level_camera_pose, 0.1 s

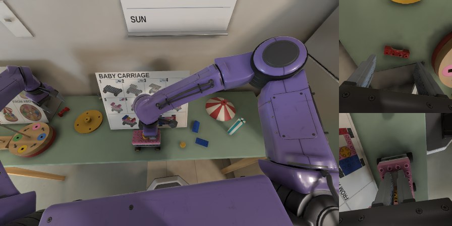R -73 522 230, -1 100 1, 2 1 -100, 13. L -629 539 412, -11 99 5, -42 0 -91, 76. Base. Camera 617, 0 83 55, 100 0 0
R482630307499600501502501400013 L343635353489599505458500409076 B500500500

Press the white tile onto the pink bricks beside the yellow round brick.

R482632307500600501501501400013
